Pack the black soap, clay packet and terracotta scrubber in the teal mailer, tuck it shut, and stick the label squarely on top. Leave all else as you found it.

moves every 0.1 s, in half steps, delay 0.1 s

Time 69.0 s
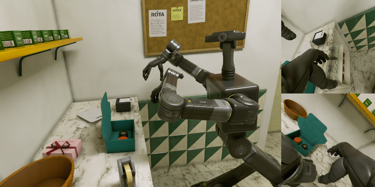C520 R514574521483599498403483485084t515498624i521596627m504596625r487596622l473596606e562560597 L524613516500600500561500421071t515496624i521411626m504411625r487410621l473411609e524578419

hold
hold
hold
hold
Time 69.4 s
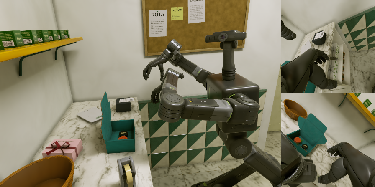C520 R514574520483599498403483485084t515498624i521596627m504596625r487596622l473596606e562559597 L524613515500600500561500421071t515496624i521411626m504411625r487410621l473411609e524578419

hold
Re494508500
Re479522492
Re464538487
Re456548481
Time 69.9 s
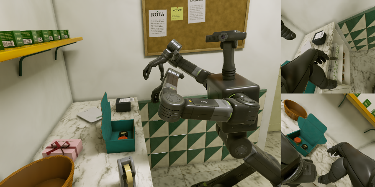C520 R514573520483599498403483485084t515498624i521596627m504596625r487596622l473596606e560561597 L524613515500600500561500421071t515496624i521411626m504411625r487410621l473411609e524577419

Re454550475
Re453552471
Re454552469 Le500500500
Re460546469
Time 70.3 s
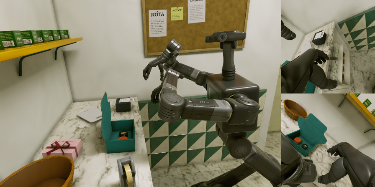C520 R514574521483599498403483485084t515498624i521596627m504596625r487596622l473596606e552570593 L524613515500600500561500421071t515496624i521411626m504411625r487410621l473411609e524578419

hold
Re488514489
hold
hold
